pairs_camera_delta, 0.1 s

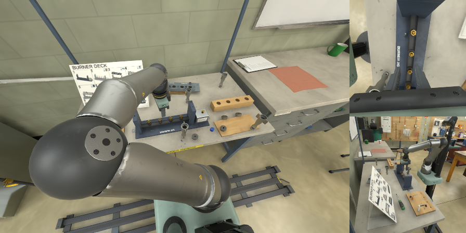R -66 -25 627, 0 60 80, -36 -74 57, 32. Base. Camera 635, 0 -60 -80

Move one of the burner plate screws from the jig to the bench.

position x=-13 y=+6 z=-2 rotation rx=+0.1 ry=-8.9 rz=-11.8
